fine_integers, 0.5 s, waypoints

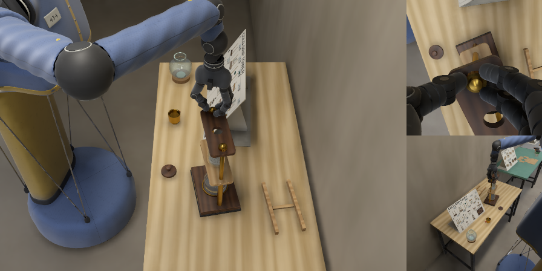R 718 -159 359, 0 0 -100, 100 -3 0, 14, tips 0 -20 176, 15 15 178, -15 18 178. Base. Camera 924 -1182 1421, -15 64 -75, 97 23 1
71778,-15876,35858,-22472,-21892,36,1438,0,-2030,17615,1517,1514,17753,-1517,1801,17760,0,0,0

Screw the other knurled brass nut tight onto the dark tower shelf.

71816,-15926,35908,-22461,-21882,36,2132,0,-2467,17638,1517,1968,17762,-1517,2256,17774,-3,-19,-1
